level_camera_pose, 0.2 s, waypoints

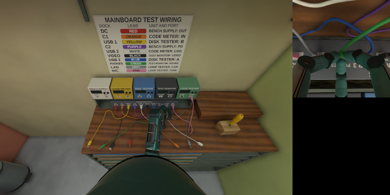R 107 701 483, -4 64 77, -88 -38 28, 5, tips 0 -13 153, 12 7 153, -5 3 150. Base. Head 0 50. Camera 763, 0 77 64, 100 0 0
R527675371496564577412462528005t500500500i500500500m500500500 B500500500 E500500

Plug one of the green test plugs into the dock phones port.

R527675372495566575412462528000t500505498i495496497m499500500 E500499
